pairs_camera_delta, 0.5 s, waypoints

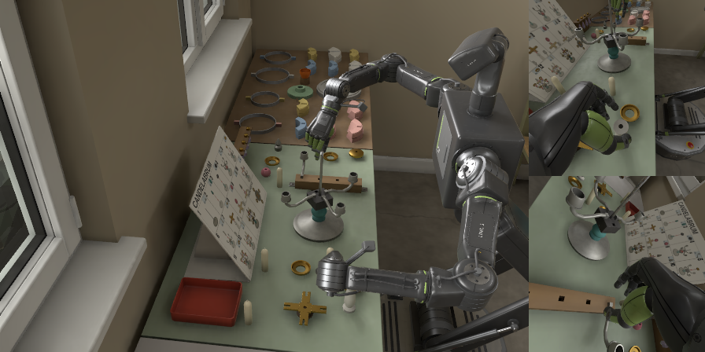R 190 -78 1805, -8 80 59, -49 49 -72, 22, tips 15 21 125, 15 73 125, 6 43 74, -10 40 65, -21 40 59. L 220 260 1361, 51 56 65, 38 53 -76, 30, tips 15 -16 124, 15 -77 125, 6 -43 74, -10 -41 66, -21 -39 59. Base. Camera 1106, -2 -82 -57

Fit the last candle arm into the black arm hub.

R: position x=-45 y=-27 z=+99 rotation rx=-0.7 ry=-17.2 rz=-11.4 grip=+1 thumb thumb_x=+0 thumb_y=+0 thumb_z=+0 index index_x=+0 index_y=-1 index_z=+0 middle middle_x=+0 middle_y=+0 middle_z=+0 ring ring_x=+0 ring_y=+0 ring_z=+0 little little_x=+0 little_y=-1 little_z=+1 | L: grip=-1 thumb thumb_x=-1 thumb_y=+0 thumb_z=+0 index index_x=+0 index_y=+0 index_z=+0 middle middle_x=+0 middle_y=+0 middle_z=+0 ring ring_x=+0 ring_y=+0 ring_z=+0 little little_x=+0 little_y=+0 little_z=+0 | base forward=+0 left=+0 turn_left=+0.0
